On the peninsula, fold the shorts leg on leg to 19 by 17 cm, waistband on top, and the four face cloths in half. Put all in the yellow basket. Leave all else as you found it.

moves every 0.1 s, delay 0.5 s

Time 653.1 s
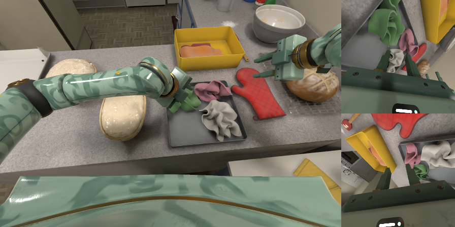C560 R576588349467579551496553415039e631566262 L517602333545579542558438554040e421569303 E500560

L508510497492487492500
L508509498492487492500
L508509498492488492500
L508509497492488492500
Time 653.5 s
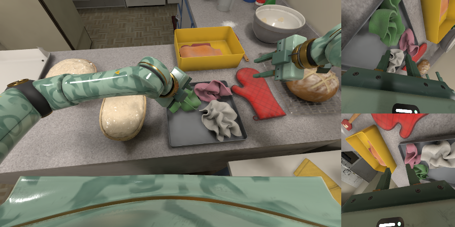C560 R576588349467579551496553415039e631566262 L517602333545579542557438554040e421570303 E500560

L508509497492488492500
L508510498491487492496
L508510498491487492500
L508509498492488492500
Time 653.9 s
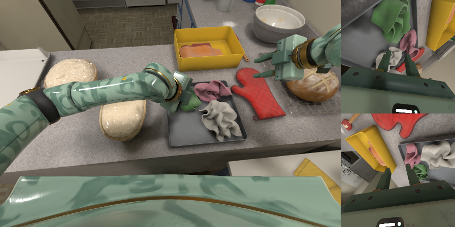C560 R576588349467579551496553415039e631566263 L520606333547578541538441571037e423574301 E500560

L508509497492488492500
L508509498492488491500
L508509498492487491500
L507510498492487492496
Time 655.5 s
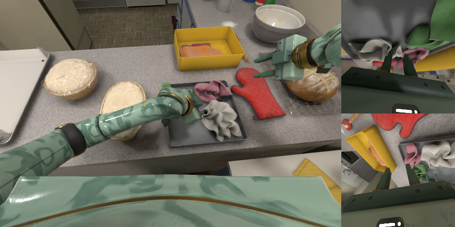C560 R576588350467579551496553415039e631566263 L532621330554574540464477590028e435594286 E500560

L510514506500500500500
L510513506
L508511506
L506508504
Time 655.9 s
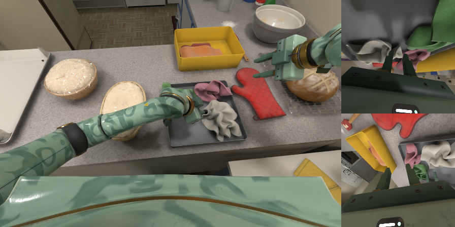C560 R576588349467579551496553415039e631566263 L534624331554574540465477591025e436594287 E500560

L503505502
hold
hold
L500499500500500500489
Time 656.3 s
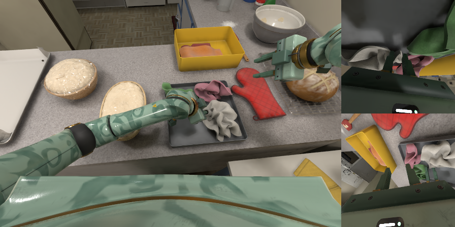C560 R576588349467579551496553415039e631566263 L538630334554574539465477591022e441594287 E500560

hold
hold
hold
L500499500500500500494
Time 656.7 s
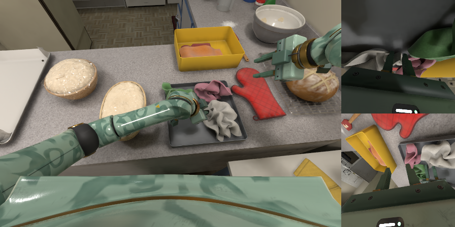C560 R576588350467579551496553415039e631566263 L539632335554574540465477591022e443594287 E500560

L500499500500500500494
hold
L500500499
hold
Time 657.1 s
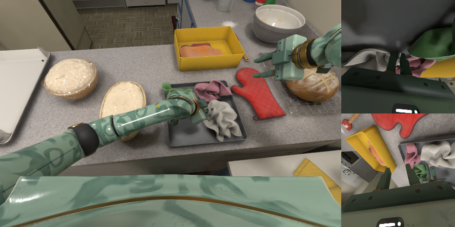C560 R576588349467579551496553415039e631566262 L539631335554574539465477591011e443594287 E500560

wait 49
R500500499500500501500 L499492499497498501500
R500499498499499502500 L498485497494497502500
R500499498499499502500 L498479496493496502500
L498477496493496502500
R500499499499500502500 L498475496493496502500
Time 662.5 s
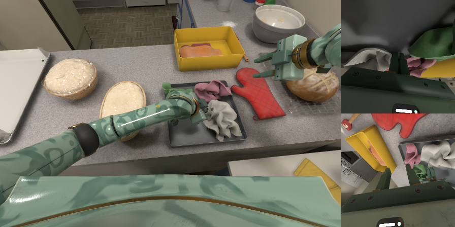C560 R576588349467579551496553415039e631566263 L540631335554574539465478591003e443594287 E500560

R500499499 L499474496493496502500e506489512
R499499499498499503500 L499474496492495504500
R498499499497498504500 L498472495491494506500
R499498499497498505500 L498471495490493507500
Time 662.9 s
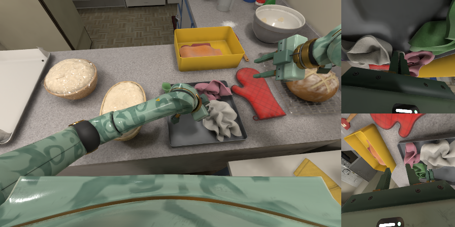C560 R576588349464579550495552415039e632565262 L539625334551578536461484591003e444593288 E500560

R499498499498499504500 L498469495490493507500
R498498499498499504500 L498468494490493508500
R498499500497499505500 L498468494490493508500
R498499500497499505500 L498467494490493508500
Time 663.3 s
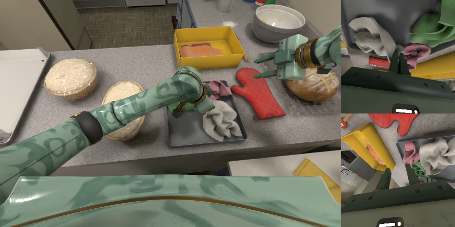C560 R576587349461579548494550413039e632565262 L538614332545584530455492589003e447589293 E500560

R498498500497498504500 L498467494490493507500
R498498500497498504500 L498467494490493507500
R498498499497499504500 L497469495489492508500
R498498499497499505500 L497470496489493508500
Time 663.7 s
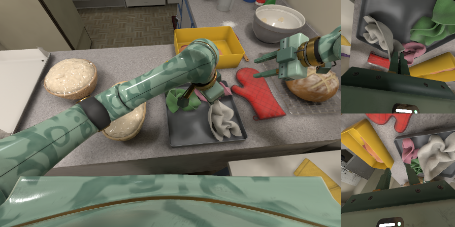C560 R575587349455578544493546412039e632565262 L537601330533592522447499585003e454580299 E500560

R498498499498499505500 L497470496490493507500
R498498499497498505500 L497471496490492504500e506466507
R498497498497498505500 L497472497489491502500e503471505
R497497498497498505500 L496472498489490501500e500473504
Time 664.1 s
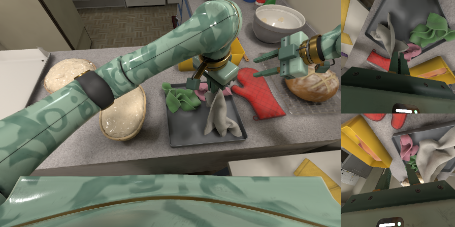C560 R575586349449577539492541409039e631565263 L537587328522597511438505578003e459566307 E500560

R497497498497499505500 L496473498489490501500
R497496498497498505500 L495473497489490501500
R497496498496498505500 L495473497489490500500
R497496499496498505500 L494474497489490500500
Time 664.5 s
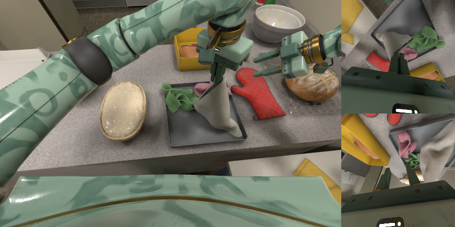C560 R574586348443574535491537407039e631566264 L535575326514599498429511570003e462549312 E500560

R497496499497499506500 L494475497489490501500
R497497498497499506500 L494478497489490501500
R497497497497498505500 L495480497489490500500
R496497498497498505500 L495483497489490500500
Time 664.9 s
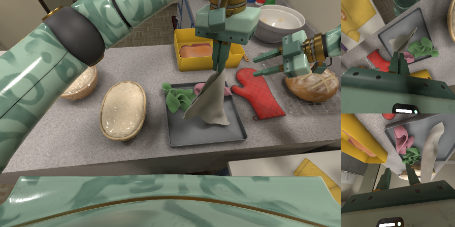C560 R573585348437571530491532406039e630566265 L534564325514598485420520556003e462538313 E500560

R496497498497498505500 L495487497489490501500
R497497498497499505500 L495490497490490501500
R497497498497499504500 L495491498492489500500e492501502
R497498498497499504500 L495492498493488500500
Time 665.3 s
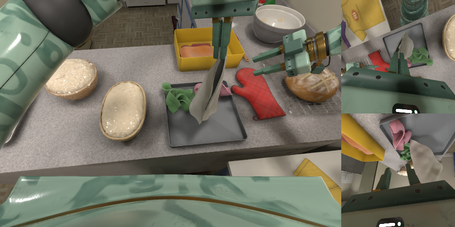C560 R572583347430567525491526404039e630566266 L531554324516594471412527540003e460528313 E500560

R497498498497499504500 L496493497492488499500
R497498498498499504500 L496493498492488500500
R496498497498498504500 L496494497493488500500
R496498497498498504500 L495494497493488500500
